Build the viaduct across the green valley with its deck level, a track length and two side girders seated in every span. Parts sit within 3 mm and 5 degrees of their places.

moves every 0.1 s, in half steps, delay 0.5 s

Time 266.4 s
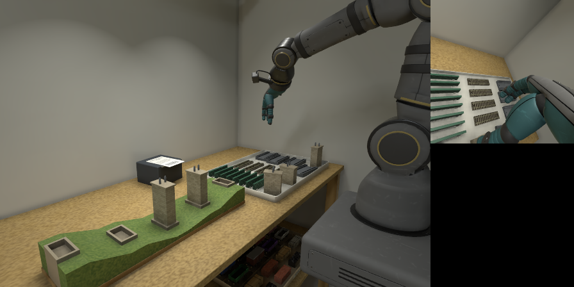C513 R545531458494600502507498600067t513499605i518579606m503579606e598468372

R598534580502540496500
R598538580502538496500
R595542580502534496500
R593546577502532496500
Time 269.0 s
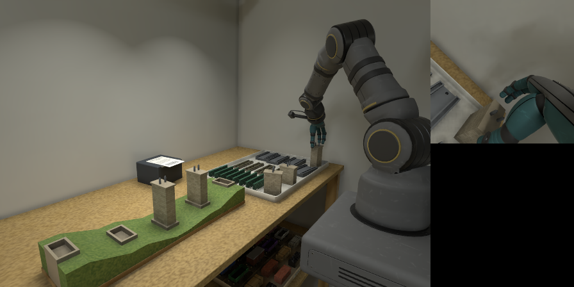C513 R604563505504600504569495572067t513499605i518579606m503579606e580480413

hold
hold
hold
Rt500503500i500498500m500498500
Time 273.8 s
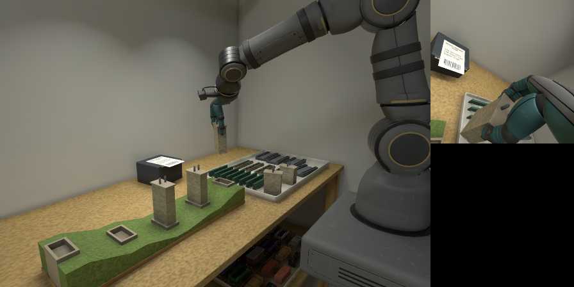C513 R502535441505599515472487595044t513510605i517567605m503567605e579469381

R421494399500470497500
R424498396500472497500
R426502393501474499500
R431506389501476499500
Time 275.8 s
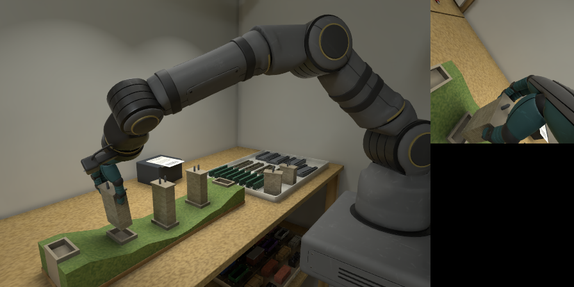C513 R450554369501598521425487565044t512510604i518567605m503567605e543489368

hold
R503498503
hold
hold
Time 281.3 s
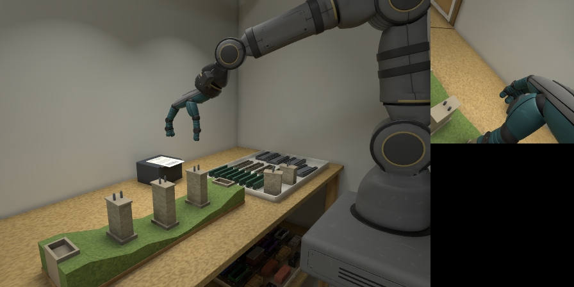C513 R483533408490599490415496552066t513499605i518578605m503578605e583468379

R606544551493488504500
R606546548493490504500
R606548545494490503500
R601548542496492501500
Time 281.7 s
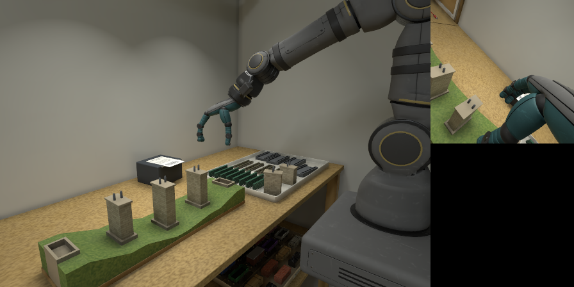C513 R502540420488598484411496546066t513499605i518578605m503578605e591467376

R594544538497494500500
R581540533497496500500
R568534532
R550528527500498500500
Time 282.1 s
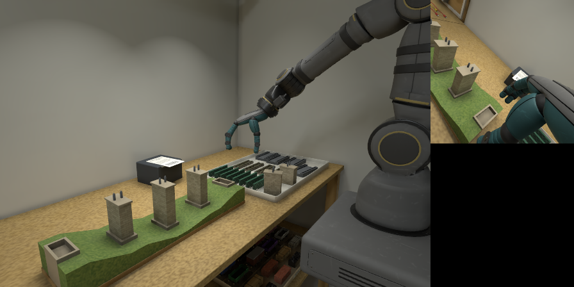C513 R522548429485597479409495540066t513499605i518578605m503578605e595467376

R535520522
R522512515
hold
R503502503
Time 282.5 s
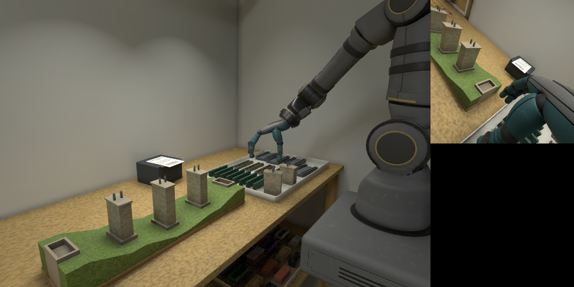C513 R539556435485596476407495537066t513499605i518578605m503578605e593467379

hold
hold
hold
hold
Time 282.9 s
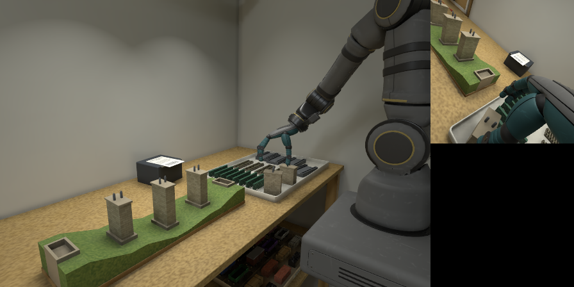C513 R546559439485596476407494536066t513499605i518578605m503578605e591468384

R499502501
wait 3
R497512500
R494526500
R493538501
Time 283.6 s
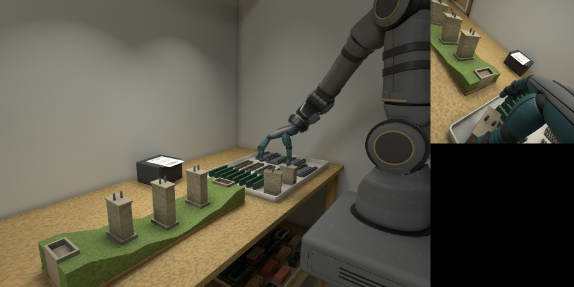C513 R546560439485596476407495536066t513499605i518578605m503578605e590468384

R497542503
R500540503
R501536501
R500528500
R500520500
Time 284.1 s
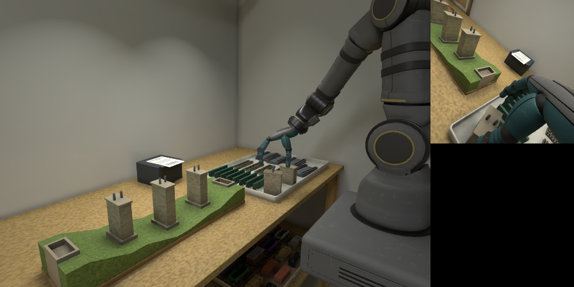C513 R545562439485596476407495536066t513499605i518578605m503578605e589468385

hold
hold
hold
Rt500502500i500498500m500497500
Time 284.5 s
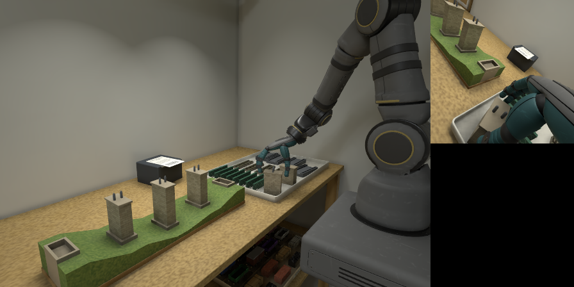C513 R545569439485596476407495536066t513499605i518578605m503578605e585469391

Rt500504500i500495500m500495500
Rt500504500
Rt500504500i500495500m500495500
Rt500504500i500495500m500495500
Rt500504500i500495500m500495500
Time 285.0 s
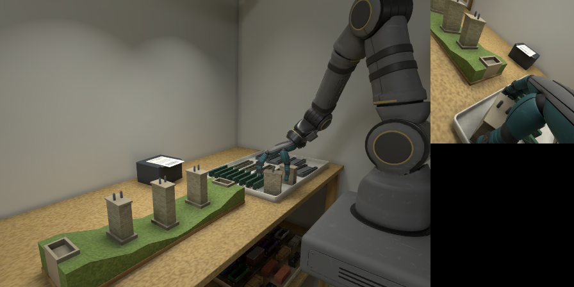C513 R545572439485596476407495536066t513499605i518578605m503578605e583470393

Rt500504500i500495500m500495500
Rt500504500i500495500m500495500
Rt499500500i500495500m500495500
Rt500505500i500497500m500499500
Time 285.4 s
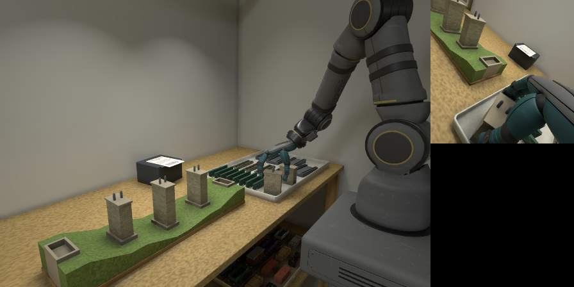C513 R545572439485596476407495536055t513504605i518572605m503572605e583470392

Rt501517499i500492499m500496499
Rt502528495i499486497m500493498
R499498501t502529494i499484496m500491497
R499486501t502529494i499481496m500489497
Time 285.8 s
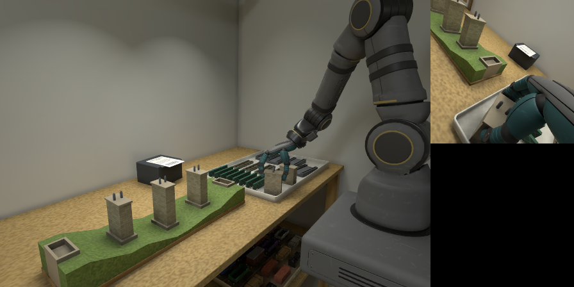C513 R545572439485596476407495536047t513507605i518567605m503567606e583470392

R496470501m501488497
R482454498501504499500t501528494
R463448493504508499500
R435446487508518500500
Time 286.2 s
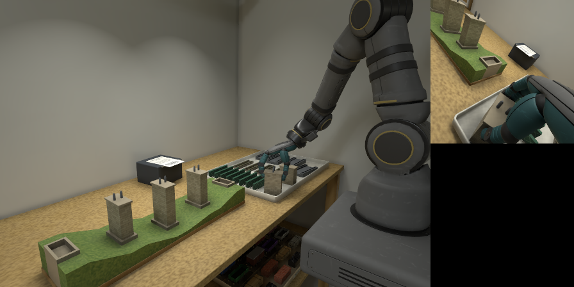C513 R545572439485596476407495536044t513509605i518566605m503566605e583470392

R413446484513526499500
R397450479516532499500
R394456479518532499500
R400468479516530499500
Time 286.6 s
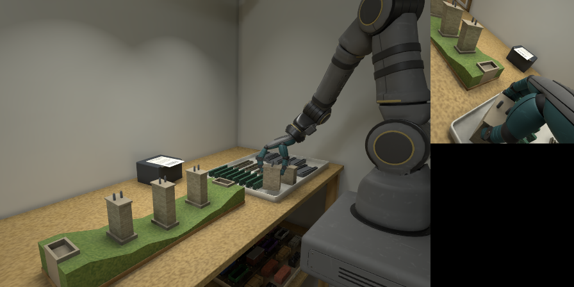C513 R543566439485596477407495538044t513509605i517566605m504566605e586469389

R407478483514526500500
R421490487510518502500
R435500490507512502500
R454508492
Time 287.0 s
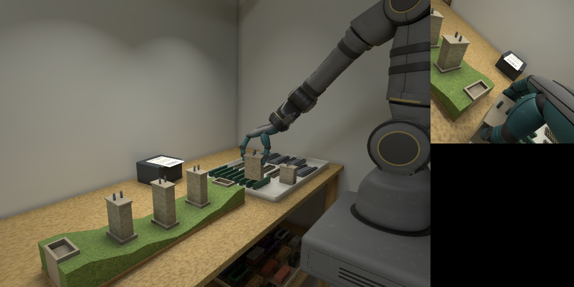C513 R527557436484598487415492552044t513509605i517566605m504566605e593467379

R468510495
R483506497
R493502498
hold
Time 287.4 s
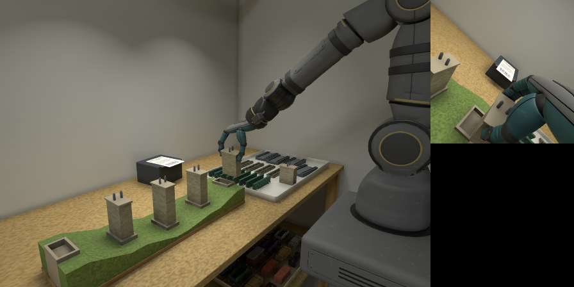C513 R511554433483599498423488563044t513509605i517566605m504566605e591467377

hold
hold
hold
hold
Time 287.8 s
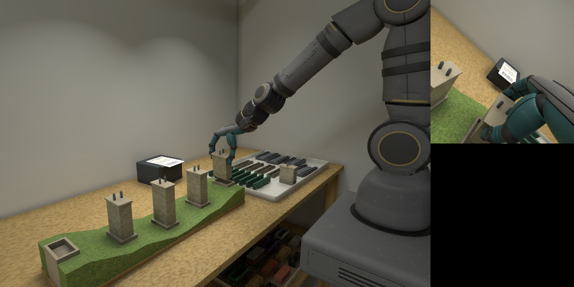C513 R505555432483598499424487564044t513509605i517566605m504566605e586468380

R503500503
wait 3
R500506500
R501512501
R501514501
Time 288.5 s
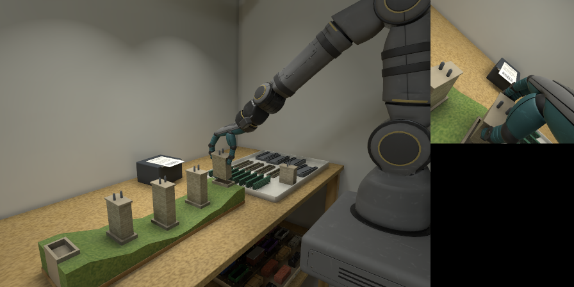C513 R505555432483598499424487564044t513509605i517566605m504566605e586468380

R501512499
R500508494
R500504492499500501500
R502502496493500501500
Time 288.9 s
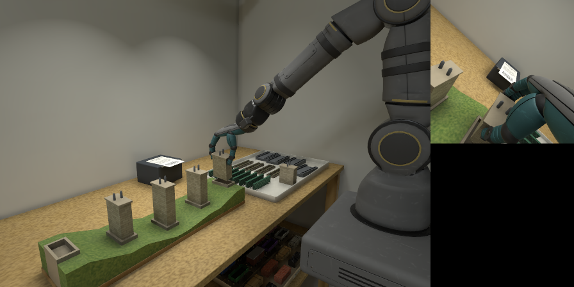C513 R505556432483599499424487564044t513509605i517566605m504566605e586468380

R501502501489500503500
R501502510483502505500
R504506513480502505500
R504508516480500505500
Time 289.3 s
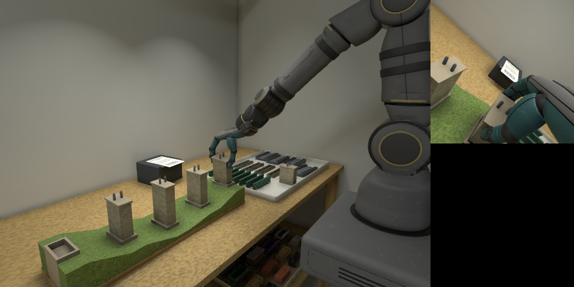C513 R505558431483599499424488564044t513509605i517566605m504566605e585468381

R504512516483500505500
R503512511
R503512509496500501500
R501508504
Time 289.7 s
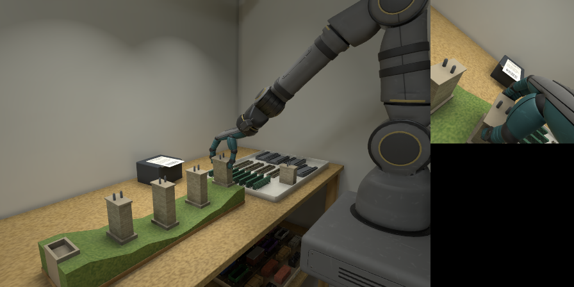C513 R506558431481598492425491565044t513509605i517566605m504566605e585468381

R501504504
hold
hold
R499500501
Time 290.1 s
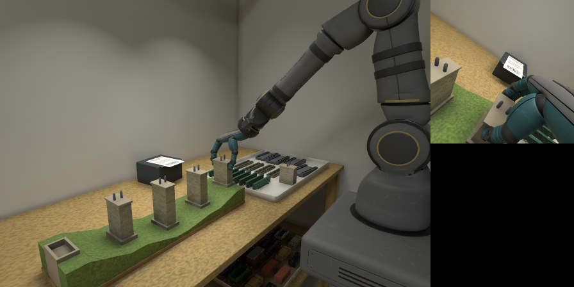C513 R506560433478596483425495566044t513509605i517566605m504566605e583468384

Rt501522496i500486497m500492498
Rt500508500i500495500m500497500
Rt500499500i500501500m500501500
Rt500499500i500502500
Rt500499500i500502500m500502500
Rt500499500i500502500m500503500
Rt500496500i500505500m500506500
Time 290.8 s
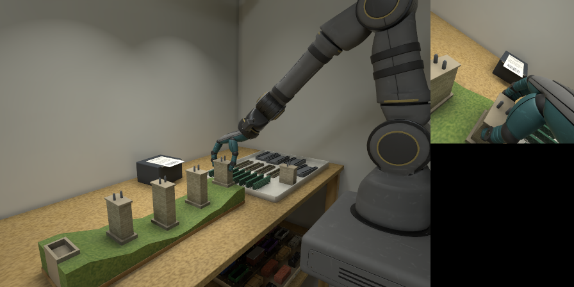C513 R506561434478596483425495566046t513508605i518567605m503567606e582469385

Rt500492500i500510500m500510500
Rt500494500
hold
R501498501
R501484501
R501466501t500501500
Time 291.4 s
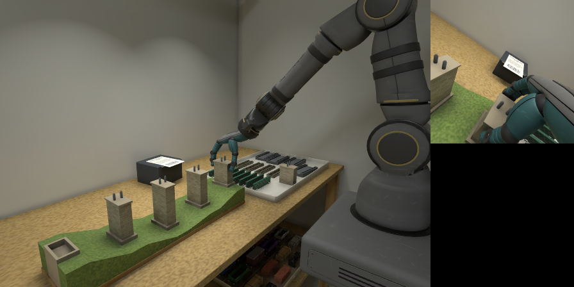C513 R506561434478596483425495566055t513504605i518572605m503572606e582469385

R501446501
R506434506
R519438512
R538450519
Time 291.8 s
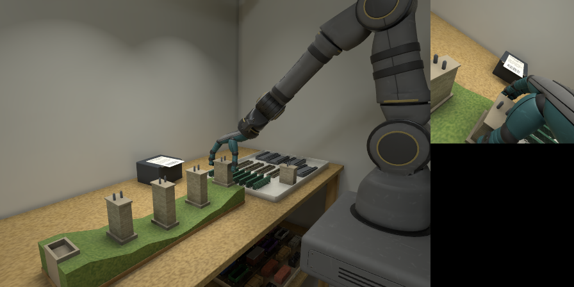C513 R506561434478596483425495566067t513499605i518578605m503578605e582469385

R563468531
R584484542
R598502551
R605516552
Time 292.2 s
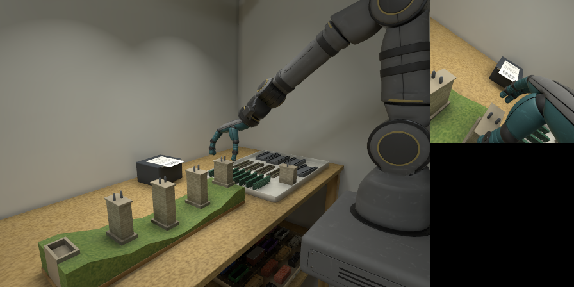C513 R507551434478596483425495566066t513500605i518578605m503579605e586468381

R606528554500502500500
R605534552
R602540552
R600542551
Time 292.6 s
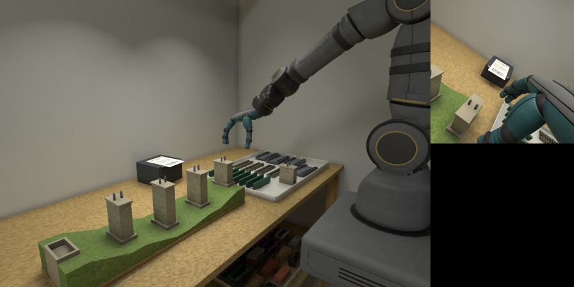C513 R519546440478596483425495566066t513500605i518578605m503579605e592467377

R592542548
R584540542
R568534534
R554530528
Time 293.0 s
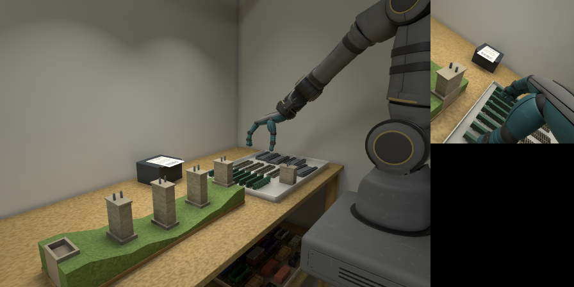C513 R538551449478596483426494567066t513500605i518578605m503579605e593467379

R539522521
R528516515
R515508507
R507504504
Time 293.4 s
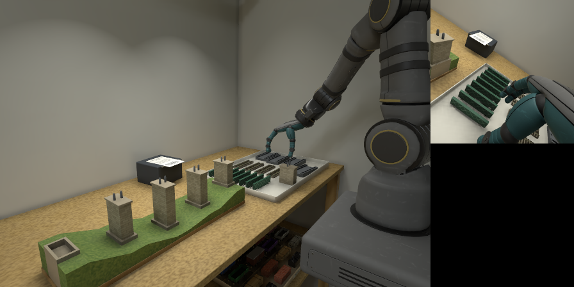C513 R555558457478596483426494567066t513500605i518578605m503579605e590468387

hold
hold
hold
hold
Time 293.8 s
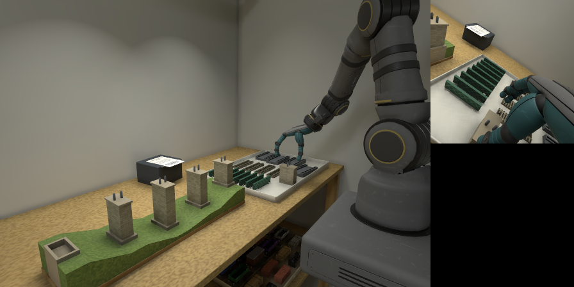C513 R563562461478596483426495567066t513500605i518578605m503579605e587470393

hold
R497500500
hold
R497500500
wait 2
R500514500
R501528501
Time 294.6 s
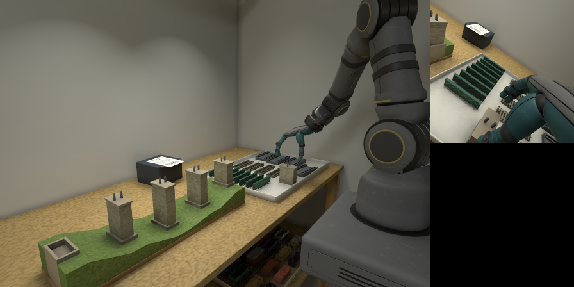C513 R563562461478596483426495567066t513500605i518578605m503579605e587470394

R501540501
R501542501
R500540500
R500534500
R499526501
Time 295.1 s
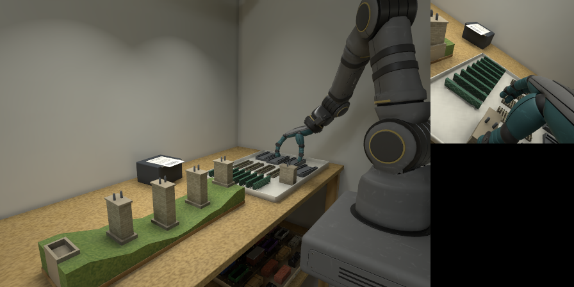C513 R563564461478596483426495567066t513500605i518578605m503579605e587470394

R499520501
hold
hold
hold
